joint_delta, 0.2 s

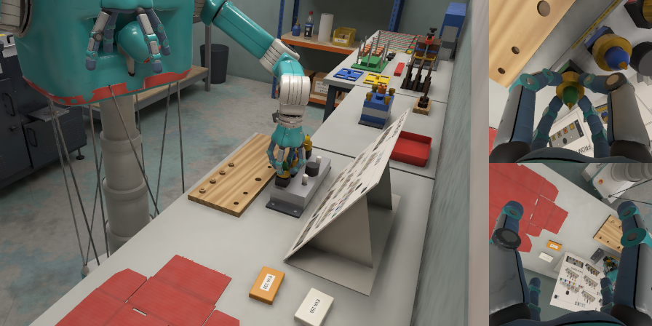R joints 97 60 -62 103 111 -104 -22, 416 -199 1242, 0 0 -100, 0 100 0, 126, tips 0 -73 123, 72 0 123, 0 72 123, -72 0 123. L joints 50 32 -49 84 -122 94 155, 492 187 902, 1 0 -100, -26 97 0, 30, tips 0 22 123, 22 0 123, 0 -21 123, -21 0 123. Torso joints 541. Base. Camera 1009 -571 1434, -57 65 -50, 73 68 6

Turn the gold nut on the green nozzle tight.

L514514472504522482337484t500487494i480500490m500520491r518500490 B500500500
